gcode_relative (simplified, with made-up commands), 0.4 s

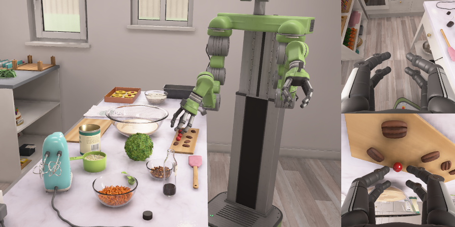R 564 -116 949, 42 -28 -86, 56 83 0, 34, tips 18 -25 147, 18 25 146, -18 25 147, -18 -25 147. L 475 386 1155, 64 30 -71, 43 -90 0, 31, tips 18 24 147, 18 -23 147, -18 -24 147, -18 23 147. Base. Camera 1854 785 1519, -77 -56 -30, -60 80 3

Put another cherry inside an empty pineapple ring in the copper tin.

T1 G91 G1 X0.5 Y-0.1 Z-1.5 A0.0 B0.0 C0.0 S22.2
T1 M100 (thumb) 0.0 8.6 0.0
T1 M100 (index) 0.0 -7.9 0.1
T1 M100 (middle) 0.0 -7.3 0.1
T1 M100 (ring) 0.0 7.3 0.1
T2 G91 G1 X0.0 Y0.0 Z0.0 A0.0 B0.0 C0.0 S30.9
